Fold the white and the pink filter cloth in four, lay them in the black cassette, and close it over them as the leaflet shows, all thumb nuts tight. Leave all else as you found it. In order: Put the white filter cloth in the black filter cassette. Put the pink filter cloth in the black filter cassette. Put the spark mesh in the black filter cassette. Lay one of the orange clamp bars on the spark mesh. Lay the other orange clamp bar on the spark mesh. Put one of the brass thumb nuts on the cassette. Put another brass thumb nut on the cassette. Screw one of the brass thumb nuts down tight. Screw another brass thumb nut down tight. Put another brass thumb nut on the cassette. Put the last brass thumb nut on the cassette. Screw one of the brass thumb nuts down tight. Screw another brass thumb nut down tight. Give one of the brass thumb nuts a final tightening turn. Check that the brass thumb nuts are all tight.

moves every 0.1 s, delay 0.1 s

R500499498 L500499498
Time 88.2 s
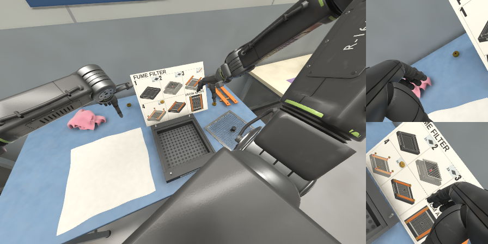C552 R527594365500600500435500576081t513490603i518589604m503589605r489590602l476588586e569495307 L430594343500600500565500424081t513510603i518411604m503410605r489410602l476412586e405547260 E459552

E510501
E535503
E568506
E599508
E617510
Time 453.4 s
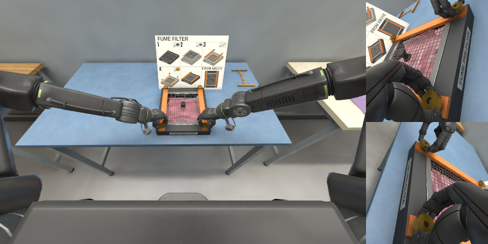C555 R527626333500600499412501547021t512523604i520555605m505558605r492534548l482534543e599535297 L474626333500600500426500433022t513477604i520442605m505443605r492465548l482466544e398539297 E500555

R501499501501523500500t499516495 L501499498499522500500m500513495
R502498501501523500500t501517495m500490497 L501499498499522499500t502476491i498513496r499499499e521475508
R502499501501523500500t502520493i498491497m499488496r499501499 L500499498500522500500l500499500e518479507
R502499501501523500500 L500499499501521500500t504476491
R502499501501524500500t502520493m499489496 L501500499501522500500e494513500
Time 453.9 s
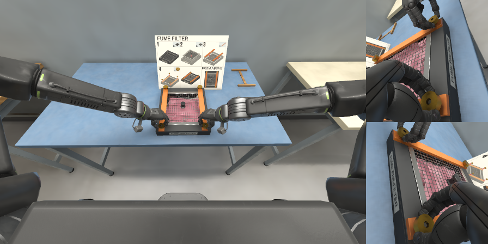C555 R526626333500600499429501571021t512523604i520555605m505558605r491536547l482535542e606546294 L474625333500600500409500458021t511476604i520443605m505443605r491464547l482465543e403532299 E500555

R502499501501524500500r500501500 L501500499500522500500
R501499501501524500500 L501499498500524500500t503477492
R501499501501524500500 L500499498499524499500
R502499501501524500500 L500499498500525499500t503478492i499512496m500511495
R502499501501530499500 L500499498500530499500t503479493i499512497m500511496
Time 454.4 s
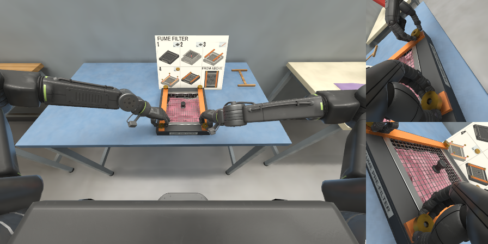C555 R527626333499600499453500588021t513523604i520555605m505557605r491536547l482535542e606552294 L474625333499600500401499484021t513477604i520443605m505444605r491464547l482465543e398541298 E500555

R502499500500545499500e474506522 L500500497500545500500t502480493i499511497e510529511
R501499500500559499500e455494534 L500500497500559500500
R500500499500569499500e428463545 L501500497500570500500t503481494m499511496
R501499499501574498500e409440543 L500500497499575499500
R503499499501576498500e400435533 L500500497499577499500e556504533
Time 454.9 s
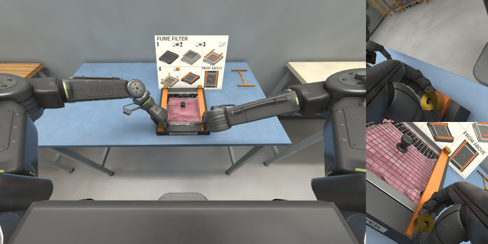C555 R526626333498600498528503596020t512523604i520555605m505558605r491536547l482535542e587546307 L473626333499600501419499558021t512477604i520443605m504444605r491464547l482465543e405554304 E500555

R504498499502569497500t501521493i498490497m500488495e412449519 L500499497499568500500t503480493e556492530
R503498499502548497500t501522492i498489497e441469509 L500499498499547500500
L500499498
Rt501524492 Lt505478493
hold
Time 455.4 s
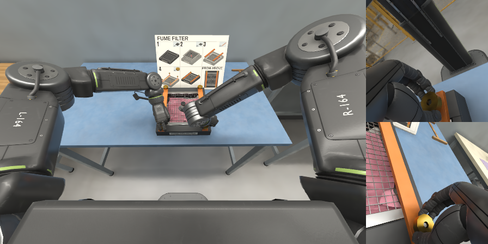C556 R526625333500600500578500563020t513523604i520555605m505557605r491536547l482535542e565533312 L474625332502600499466501594021t512478604i520444605m504445605r491464547l482465543e418552310 E500555

Rt500522492i498491497m500490496
Rt500521493i498492497m500491497
Rt500513496i499495498m500494498 Lt502487496i499506498m501505498
Rt500502500i500499500m499499500e499496499 Lt500498500i500501500m500501500
R502499498500498500500t500499500i500501500m499501500e497494499 L499499498501499502500t500501500i500499500m500499500
Rt500499500i500501500m500502500 L499499498t500501500i500498500m500498500
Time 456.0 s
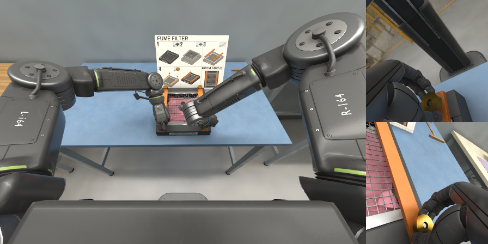C555 R527625333500600500579500561023t513520605i520555605m505557605r491536547l482535542e564533312 L474625332501600499468501595023t512480605i520443605m504444605r491464547l482465543e419551311 E500555

R501499498500489500500t499499500i500502500m500502500 L499499499501490501500t500501500i500497500m500498500
R501499499499469500500t499499500i500502500m500503500 L500500499500469501500t501501500i500497500m500497500e479497490
R501499499499448500500t499493499i500508500m500507500r500499502l500499502 L500499499500448500500t501506500i500493500m500493500r500501502l500501502
R500499498499433501500t499493499e552499486 L500499499500433500500t501507499m500493500r501502503l500502503
R499498497500426501500t499494499r500498505l501498505e575516480 L500498499500426500500t500505499m501495500r500502505l501502505
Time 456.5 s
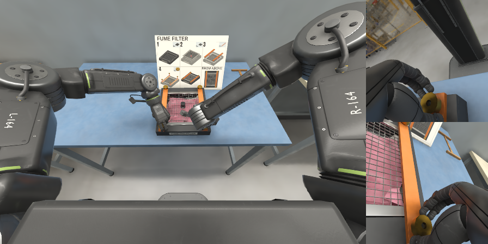C555 R527626333500600499546501589037t513514604i520563605m505564605r491535549l481534544e570529310 L474626332499600500431499572037t513486605i520436605m504437605r491465549l481466544e410550307 E500555

R500498497500424501500t500498500r500499504l500500503e589531472 L500498499500424500500t500502500r500501503l500500503e455490467
R501498498501429501500t500501500l500500502e583534467 L501497499500429499500m501499500l500500503
R502498499502444501500r500500502l500500501e562528471 L502497499500445498500t500499500r500500502e479485481
R502498500503460501500l500500501e540518478 L502497498501461497500t500499500
R501498500502471501500r500500502l500500501e526512484 L501498498501472498500l501500501
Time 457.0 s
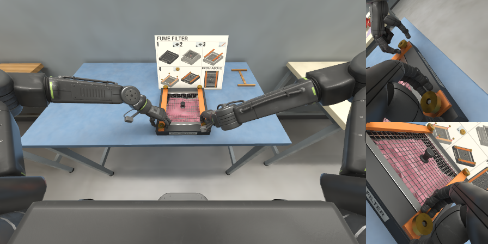C555 R526625333501600498467502594040t513513604i520565605m505565605r492534553l482534547e594537302 L473625333498600500400498499040t513487604i520435605m505435605r491466553l481467549e398545299 E500555

R500499500501477501500l500500501 L500499499501477499500r500500502
R500499499500479501500l500500501e513505491 L500499499500479499500
R500499499500479501500r500500501 L500498499500480500500l500500501e521467506
R500499499500479501500l501500501e507501494 L500498498500480500500r500500501e513477503
R500499499500479501500r500499501 L501499497499480500500e497500498
